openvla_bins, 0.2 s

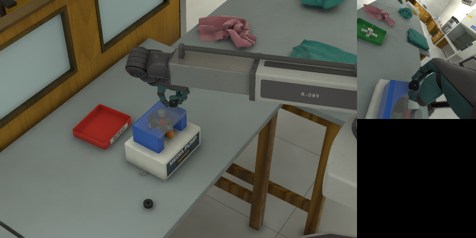R -16 -57 1784, 2 74 67, 89 -32 33, 25, tips 15 26 122, 24 66 123, 6 67 123, -8 31 78, -18 32 70. Base. Camera 1337, -2 -74 -67

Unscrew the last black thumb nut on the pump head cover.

128 128 128 128 120 121 21 131 147 119 126 119 125 127 120 123 128 127 125 128 128 126 128 128 128
